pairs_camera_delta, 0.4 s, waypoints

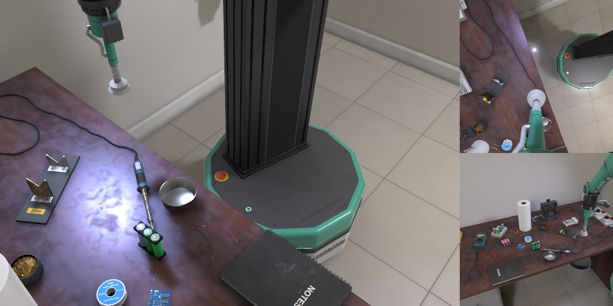R -221 -130 885, 1 70 71, 85 -39 37, 40. Camera 706, -1 -70 -71

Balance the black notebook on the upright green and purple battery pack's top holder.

position x=+0 y=+15 z=+14 rotation rx=+0.0 ry=-0.1 rz=+0.1
